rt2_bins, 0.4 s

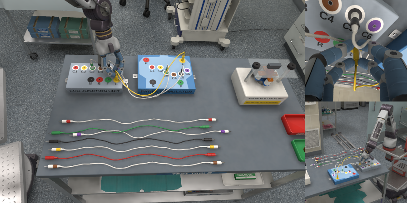R 814 27 75, 7 -36 -93, 98 19 0, 2, tips 18 -10 146, 18 9 146, -18 10 146, -18 -11 147. Base. Camera 705 -570 767, 25 49 -84, 93 -35 8

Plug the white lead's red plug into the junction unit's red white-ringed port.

0 128 128 128 128 128 128 229 128 128 128 128 128 128 128 129 128 128 127 128 128 128 128
